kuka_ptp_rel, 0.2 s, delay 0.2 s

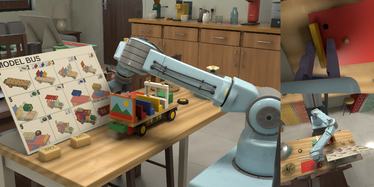R joints -26 69 -72 84 67 74 98, 720 -93 35, 40 0 -92, 3 -100 1, 21. Torso joints 433. Camera -273 1010 485, 59 -76 -28, -79 -62 0

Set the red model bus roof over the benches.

PTP_REL {A1 0.02, A2 0.23, A3 0.26, A4 0.28, A5 0.49, A6 -0.33, A7 -0.28}
GRIP(14.0)
